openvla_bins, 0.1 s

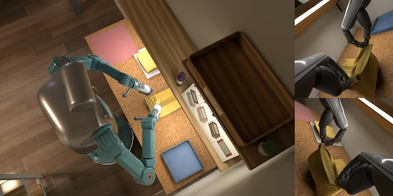R 54 87 1595, 7 20 98, 46 -87 15, 0, tips 16 43 122, 19 58 125, 4 58 125. L -7 -29 1632, 13 31 94, -99 -6 16, 0, tips 15 -43 122, 19 -58 125, 4 -55 124. Base. Camera 1698, -1 -30 -95

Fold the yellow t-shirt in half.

133 125 126 129 129 129 0 128 128 128 128 128 128 128 128 128 133 125 126 128 129 126 0 128 128 128 128 128 128 128 128 128 128 128 128
